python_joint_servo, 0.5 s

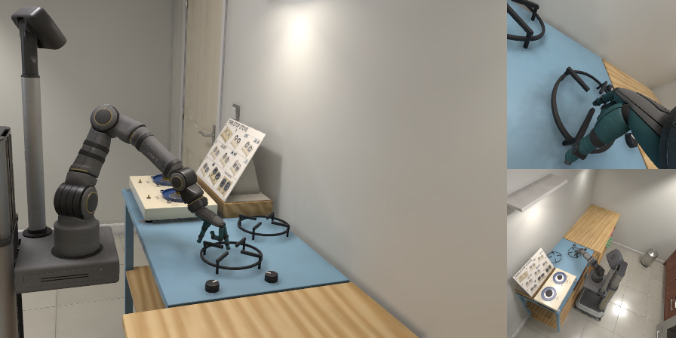R joints -57 29 -85 125 41 21 -8, 445 -167 46, 0 0 -100, 71 -70 0, 60, tips 12 -10 103, 13 88 104, 5 37 62. Torso joints 488. Base. Camera 44 -1400 605, 37 90 -24, 93 -37 7
arm.servo_j([-0.992, 0.513, -1.479, 2.176, 0.711, 0.363, -0.135])
arm.gripper.move(0.060)
arm.move_thumb(0.012, -0.010, 0.103)
arm.move_index(0.013, 0.088, 0.104)
arm.move_middle(0.005, 0.037, 0.062)
torso.move(0.488)
base.move(0.000, 0.000, 0.000)

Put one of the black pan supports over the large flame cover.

arm.servo_j([-0.985, 0.514, -1.471, 2.176, 0.714, 0.359, -0.136])
arm.gripper.move(0.052)
arm.move_thumb(0.012, -0.004, 0.105)
arm.move_index(0.013, 0.082, 0.106)
arm.move_middle(0.005, 0.036, 0.062)
